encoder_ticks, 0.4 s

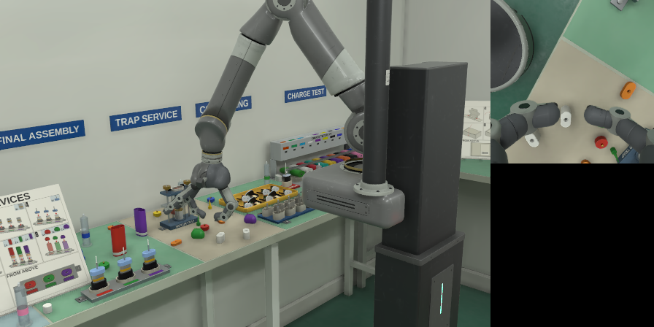R joints -29 27 2 125 -10 26 0, 449 232 904, 8 4 -100, 88 47 9, 26, tips 0 -26 158, 30 124 157, 0 23 160, -30 121 160. Torso joints 797. Base. Camera -697 1140 1434, 71 -66 -24, -68 -73 -3
1714,2354,2070,3476,1929,2345,2048,26,0,-26,158,30,124,157,0,23,160,-30,121,160,797,0,0,2048

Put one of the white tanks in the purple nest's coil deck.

1901,2357,2119,3544,1918,2280,1850,26,0,-26,158,30,124,157,0,24,160,-30,125,156,797,0,0,2048
